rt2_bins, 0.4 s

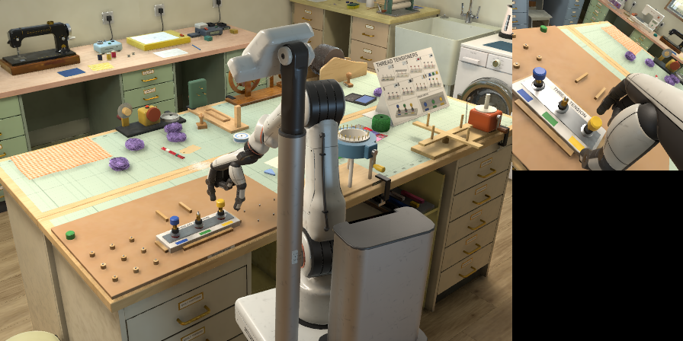R 567 54 107, -6 11 -99, 88 48 0, 48, tips 21 20 176, 21 118 178, 9 61 105, -14 57 94, -30 55 84. Base. Camera -973 645 1042, 81 -37 -45, -41 -91 0

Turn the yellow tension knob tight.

0 129 129 128 128 128 131 170 128 128 128 128 125 126 128 128 128 128 128 128 128 128 128 128 128 128
